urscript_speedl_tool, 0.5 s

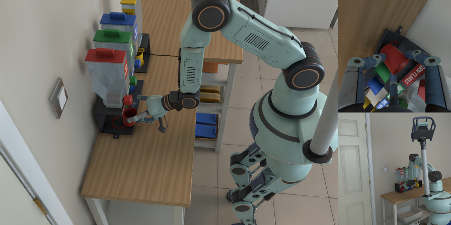R -146 994 825, -84 54 9, -53 -84 5, 52, tips 0 -30 145, 33 15 146, -33 15 146. Base. Camera 1878, -1 76 64, 100 1 0

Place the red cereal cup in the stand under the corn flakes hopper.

speedl(in_tool([-0.001, 0.002, 0.030, 0.00, 0.01, 0.01]), a=5)
rq_move(188)
set_thumb([0.000, 0.000, 0.000])
set_index([0.000, 0.000, 0.000])
set_middle([0.000, 0.000, 0.000])
set_base([0.000, 0.000, 0.000])
